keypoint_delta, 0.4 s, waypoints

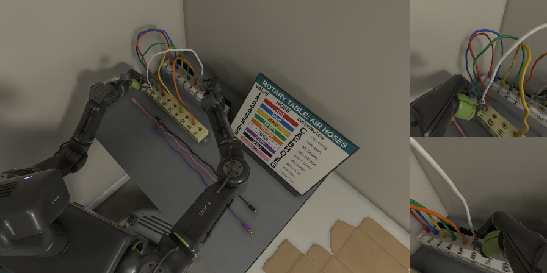R 3 908 659, -50 72 48, 70 1 71, 1, tips 15 34 125, 16 57 126, 6 44 74, -10 40 66, -22 39 59. L -221 871 627, 65 74 16, 22 2 -98, 2, tips 15 -34 124, 16 -57 126, 7 -45 62, -10 -44 55, -22 -42 51. Base. Camera 1034, 1 91 42, 100 -1 0

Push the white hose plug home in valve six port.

R499514499502500503496500497t500510498i501493498m500500497r500500497l501501498 L500500499499499505501499496t502481493i503520492m500500500r500500500l500500500 B500500500
